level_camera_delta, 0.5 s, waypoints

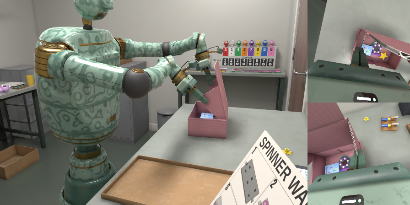R 195 296 1014, 71 66 -23, -32 1 -95, 2. L 266 273 1234, 30 95 -8, -23 -1 -97, 2. Base. Camera 451, -1 28 96, 100 4 0

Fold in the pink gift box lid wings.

R480537503487500461498 L473536512490500459498 B500500500
